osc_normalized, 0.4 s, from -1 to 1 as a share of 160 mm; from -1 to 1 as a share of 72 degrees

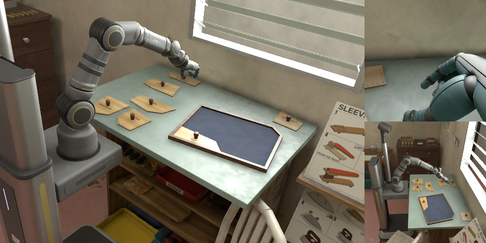R 621 -60 957, 33 34 -88, 72 -70 0, 24, tips 13 14 105, 13 65 106, 5 37 62. Base. Camera -567 -847 1588, 71 48 -52, 60 -80 8

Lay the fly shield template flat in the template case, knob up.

[0.437, 0.379, -0.103, 0.006, -0.001, -0.026, 0.40, 0.000, 0.000, 0.000, 0.000, 0.000, 0.000, 0.000, 0.000, 0.000, 0.000, 0.000, 0.000]
